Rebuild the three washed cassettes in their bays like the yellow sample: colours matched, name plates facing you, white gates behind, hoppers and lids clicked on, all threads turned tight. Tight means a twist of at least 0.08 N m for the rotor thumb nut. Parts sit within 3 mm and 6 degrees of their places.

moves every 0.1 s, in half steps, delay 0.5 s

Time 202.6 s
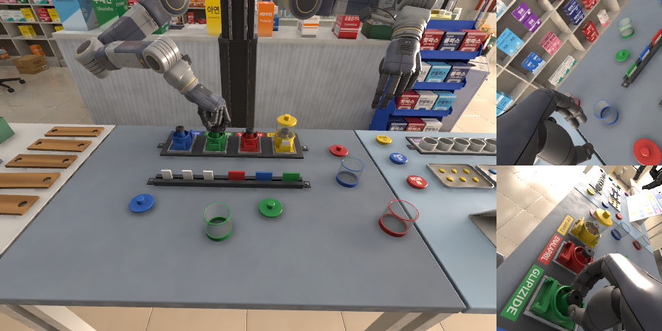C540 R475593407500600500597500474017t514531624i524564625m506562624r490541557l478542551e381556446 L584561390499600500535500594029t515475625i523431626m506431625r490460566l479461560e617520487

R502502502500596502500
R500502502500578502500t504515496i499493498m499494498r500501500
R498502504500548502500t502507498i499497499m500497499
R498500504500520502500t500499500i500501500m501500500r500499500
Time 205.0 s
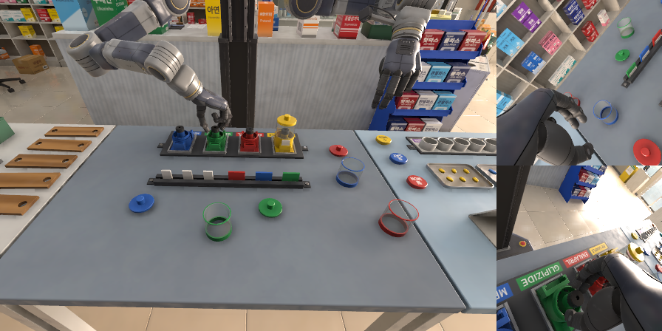C540 R475592407500600500574500567031t515524625i524569625m507570626r490541566l479539559e392547425 L584561390500600500535500594029t515475625i523431626m506431625r490460566l479461560e617520487

Rt499496501i500497501l500500501
R498502502t500507498i499499499m500499499r500500499l500500499
Rt501514496i499497499m500496498r500500497l501500497
Rt500508498i500500499m500499499
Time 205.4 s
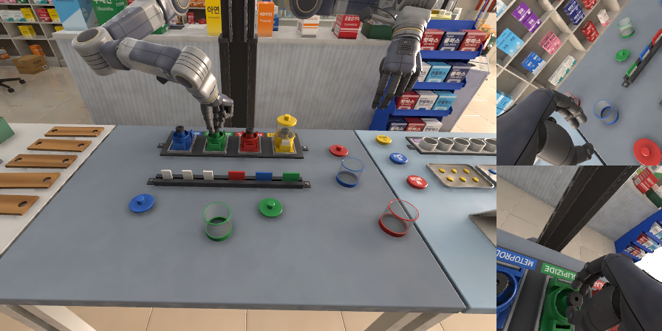C540 R475592407500600500525500597021t516530624i523566625m506565624r490540565l479539559e405542413 L584561390500600500535500594029t515475625i523431626m506431625r490460566l479461560e617520488

Rt500508498i500497499m500497499r500500497l501501497
R498500502500520500500t501511497i499495498m499495498r500500497l501500497
R498502502500552500500e460512528
R496502504500578500500t501513496i499493498m499493497r500500497l500500498
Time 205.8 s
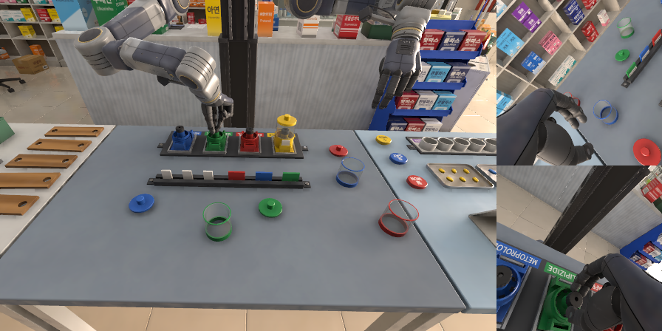C540 R475593407500600500524500597019t515530624i523564625m506564625r490540565l479539559e405542413 L584561390500600500535500594029t515475625i523431626m506431625r490460566l479461560e617520488

R496502504498596500500t501514496m500493498l500500498
R498502502498604500500t502515496m500493498r500501497l500500498e430530578
R498502502500606498500t503517495i499492498m500492497r500501497l500501498
R498502502500604498500t503518494i499491498m500491497
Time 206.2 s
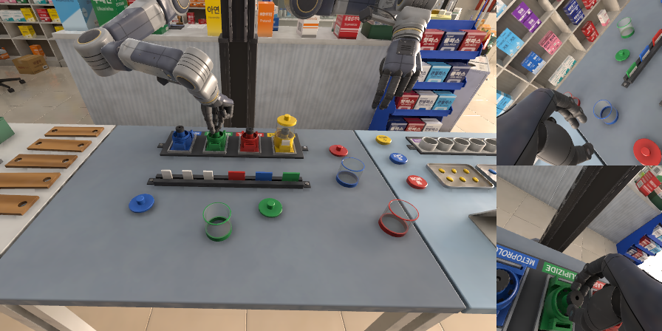C540 R475593407499600500541500591018t515531624i523564624m506564624r490540561l479539555e401543416 L584561390499600500535500594029t515475625i523431626m506431625r490460566l479461560e617520488

R498502502500602500500t502519494m500490497r500501498l500501499e460520574
R498504504500600502500t502518494l500501499
R498504504500600502500t502517495m500491497r499501499
R498504504500602500500t502514496i498493498m500493497r499501499l500501499e522564552
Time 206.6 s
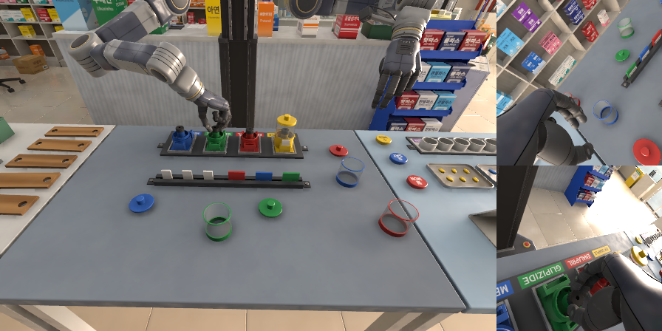C540 R475593407500600500593500537017t515532624i524563624m506563624r490541558l479540553e386550433 L584561390499600500535500594029t515475625i523431626m506431625r490460566l479461560e617520488

R498504502498604500500t502512497i498494499m500494498
R500502502498606502500t502510497i499496499m500495498
R500502500500608502500r500501500
R498502500500600502500t502509498m500496499
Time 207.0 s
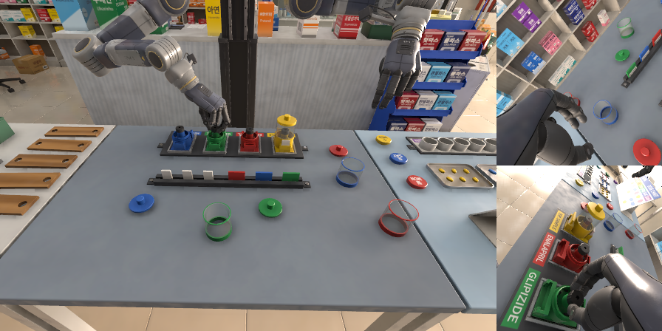C540 R475593407500600501592501461016t514532624i524563625m506563625r490542556l478541551e381555447 L584561390500600500535500594029t515475625i523431626m506431625r490460566l479461560e617520487

R498502502500582502500t502509498i499497499
R498502504500558502500t501505499i499498499m500497499
R498500504500528502500t500501500i500499500m500499500
R496498504t500499500i500501500m500501500
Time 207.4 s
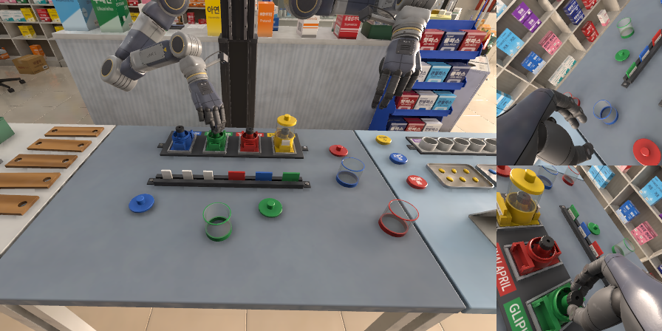C540 R475593407501600500536500407017t514531624i524563625m506563625r490543556l478542551e396574452 L583561390500600500535500594029t515475625i523431626m506431625r490460566l479461560e617520487

Rt500497500i500502500m500503500
R498498502500486502500t500496500i500504500m500504500
R498498502500454502500t500496500i500504500m500504500e448478502
R498500502500426500500r500499502l500499502
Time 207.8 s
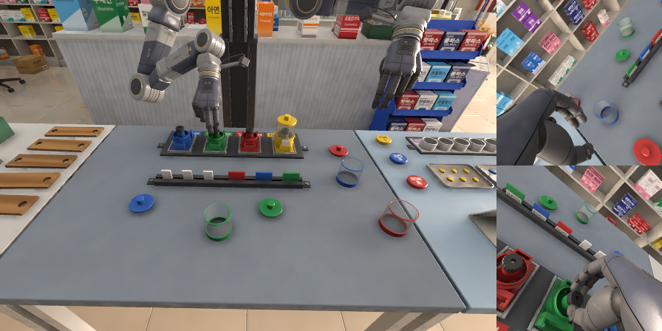C540 R476593407501600500492500400019t514530624i524564625m507564625r490543556l478542551e412582452 L584561390500600500535500594029t515475625i523431626m506431625r490460566l479461560e617520487

R496500502500406500500t501498500i500502500r500498505l500499503
R496500504502396500500r500499504l501498506
R496500504502394500500i500501500r500498506l500499504
R498500502500394498500r500499505l500500503
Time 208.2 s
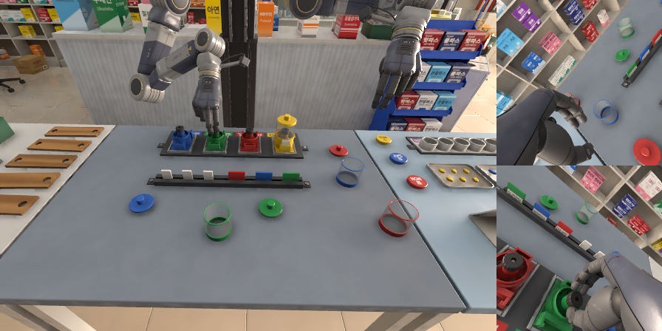C540 R476592407500600500508500400027t514526624i524567625m507568625r490543556l478542551e407580452 L584561390499600500535500594029t515475625i523431626m506431625r490460566l479461560e617520487

R498498500500396498500r500499504l500500502
R498496498500398498500
R500496498502398496500r500500501l501500501
R500498498502396498500r500500501l501500501
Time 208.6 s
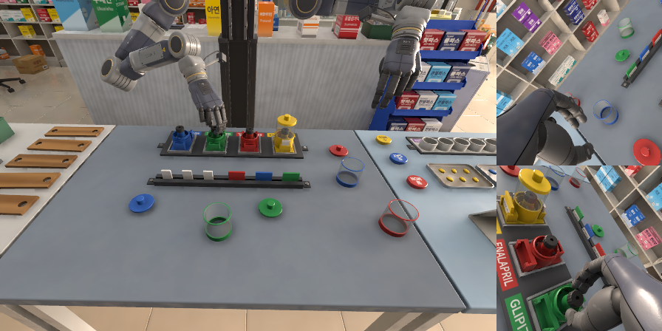C540 R475593408498600501581502441030t515524624i524569625m507569625r490541562l478540556e386564451 L583561390500600500535500594029t515475625i523431626m506431625r490460566l479461560e617520487

R500498500500394498500
R502498502500392498500
R502498502500394498500l500499501e570468418
R500498500500400500500t500502500m500499500
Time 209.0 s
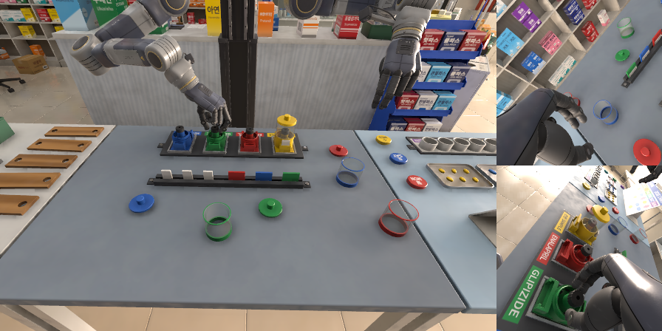C540 R475593407499600501599501515030t515524624i524570625m507569625r490540565l478540558e382550439 L583561390500600500535500594029t515475625i523431626m506431625r490460566l479461560e617520487

R500500500500416500500t501508499i500497500m500496499r500500499l500499500
R500500502500440500500t500505500i500496500m500495500r501500500l500500501
R498500502498472500500t500504500i500496500m500495500r500500501
R496502504t500498500i500496500r500500501
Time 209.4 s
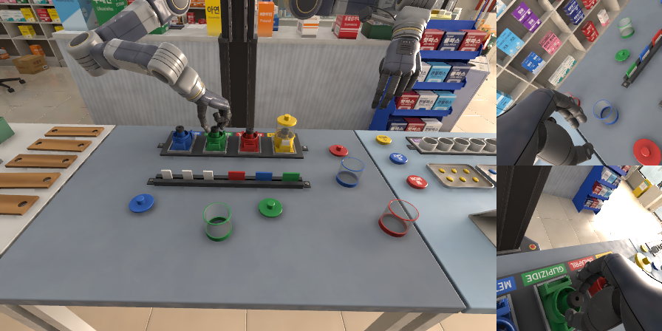C540 R475592407500600500557500582030t515524624i524570625m507569625r490540566l479539559e395544421 L584561390500600500535500594029t515475625i523431626m506431625r490460566l479461560e617520487

R496502504500500500500t500505499i500498500m500498499r500500499l501500499
Rt501512497i499497499m500497498r500500497l501500497
Rt501510498i499499499m500499499
R500500502t501511497i499496499m500496499r500500497l501500497
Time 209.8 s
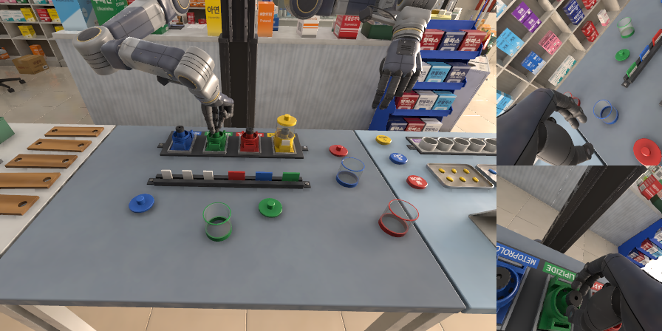C540 R475592407500600500524500597021t515529624i524566625m507565625r491540566l478539560e405541413 L584561390499600500535500594029t515475625i523431626m506431625r490460566l479461560e617520488

R500500502500512500500t501513496i499494498m499494498r500500497l501500497e490498504
R498502504500542500500t501515496i499492498m499493498r500500497
R496502504500572500500r500500497l500500498
R496502504498592498500t502517494i499492498m500493497r500500497l500500498e432526562
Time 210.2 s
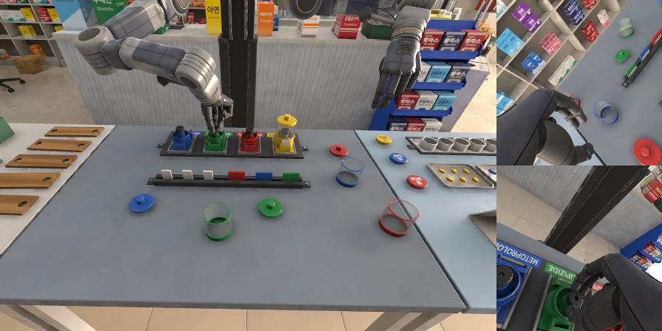C540 R475593407499600500524500597019t515531624i523565625m507564625r490540564l479539558e405541413 L584561390500600500535500594029t515475625i523431626m506431625r490460566l479461560e617520488

R496504504498602500500t502519494i499492498m500492497l500500498
R498504502500606500500r500501498l500501498
R498504502500606500500t502518494e444524582
R498504504500604500500
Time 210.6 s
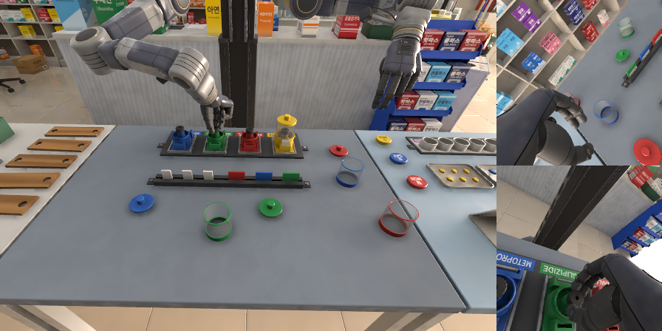C540 R475593407499600501551500586017t515531624i523564625m506563625r491540561l479539555e398544418 L584561390499600500535500594029t515475625i523431626m506431625r490460566l479461560e617520488

R498504504500602500500t502516495i499493498m500493498r499501499l500501499
R498504504500598500500
R500504504500598500500
R500504504500602500500t502515495r500501499l500501499
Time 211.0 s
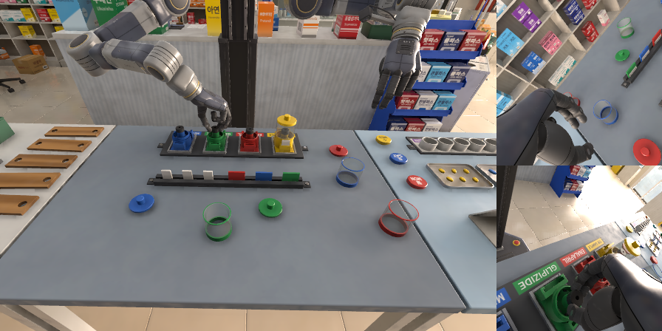C540 R475593407499600500597501524017t515532624i523564625m506563624r491540558l479540552e384549435 L584561390500600500535500594029t515475625i523431626m506431625r490460566l479461560e617520488

R500504502498604500500
R500502500498606502500t502514496r500501499
R500502500500606502500r500501499
R500502500500592500500t502515495
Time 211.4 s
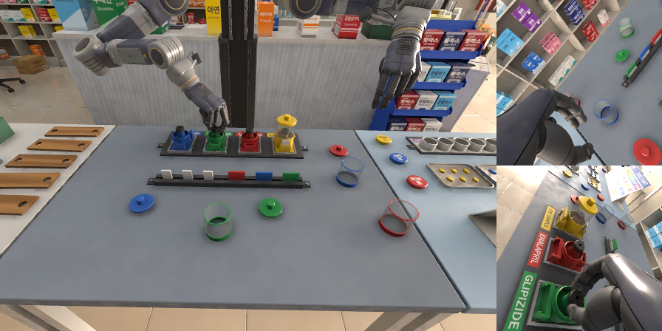C540 R475593407500600501587501451017t515532624i523564625m506564625r490541557l478541551e381556448 L584561390500600500535500594029t515475625i523431626m506431625r490460566l479461560e617520487

R498502502500572502500t501512496i499495498m500495498
R498502502500540502500t500504499i500498499m500498499
R498500502500514502500t500499500i500501500m500501500
R496498502t500498500i500502500m500502500
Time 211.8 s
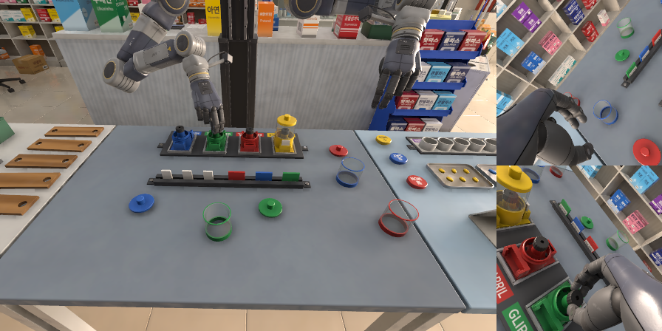C540 R475593407501600500526500403017t515531624i523564625m506563625r490542556l478542551e399575451 L584561390500600500535500594029t515475625i523431626m506431625r490460566l479461560e617520487

R498498502500494500500t500497500i500503500m500503500
R498498502500468500500t500496500i500504500m500504500
R498498502498436500500i500503500
R496498502500412500500t501497500r500499502l500498504e396442510
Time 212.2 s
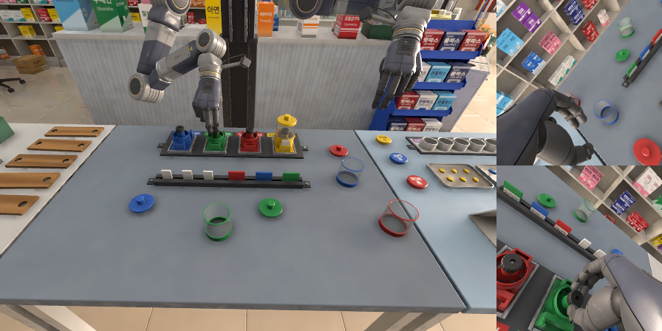C540 R475593407500600500492500400019t514530624i524564625m506564625r490543556l478542551e411581450 L584561390500600500535500594029t515475625i523431626m506431625r490460566l479461560e617520487

R496500502500400500500m500501500r500498506l500499503
R496500502500396500500r500499505l501498506
R496500504502394498500r500499503l501499503
R498498502502398498500r500498503l500500502
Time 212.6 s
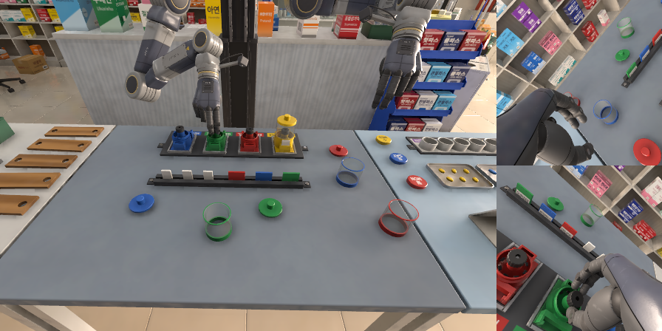C540 R476593407500600500517500401027t514526624i524569625m506568625r490543556l478542551e403578452 L584561390499600500535500594029t515475625i523431626m506431625r490460566l479461560e617520487

R498496498500402498500r500498503l500500502e478436452
R498496496500400498500t500499500r500499503
R500496498500396496500
R502498500500394498500r500501501l500500502
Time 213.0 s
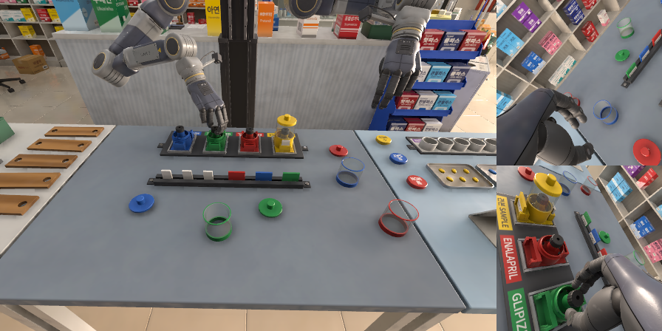C540 R475593408499600501582502443029t515525624i523569625m506569625r490541561l479539556e383559449 L583561390500600500535500594029t515475625i523431626m506431625r490460566l479461560e617520487

R502498502500394498500r500501501
R500498502500394498500r500501501e566472418
R500500500500396500500t500501500m500498500
R500500502500408500500t500503500m500499500
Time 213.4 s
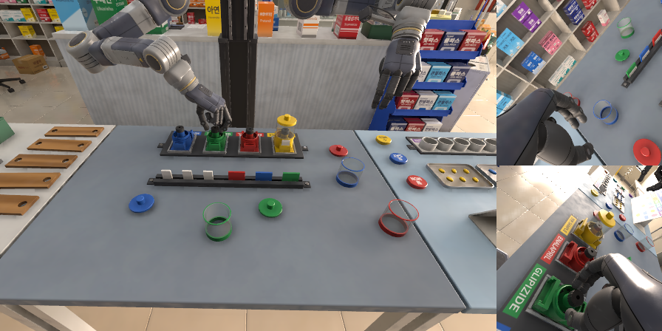C540 R475593407499600500599501516030t515524624i523569625m506569625r490539564l478539558e382548436 L583561390500600500535500594029t515475625i523431626m506431625r490460566l479461560e617520487

R500498502500426500500t500500501e558478454
R498500502500456500500t500503500i500497500m500496500
R498502502500484500500t500504500
Rt500505500i500497501m500496500
